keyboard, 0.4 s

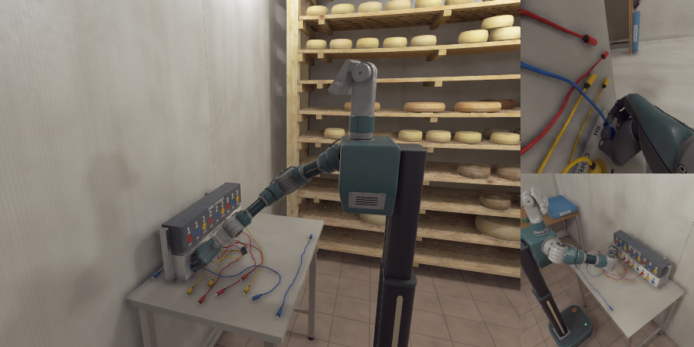R -280 698 1100, -67 71 22, -32 0 -95, 1, tips 18 35 107, 19 58 108, 7 45 63, -10 43 56, -22 42 51. Base. Camera 733, -1 27 96, 100 2 0

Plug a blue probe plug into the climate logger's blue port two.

> a3 w1 x1
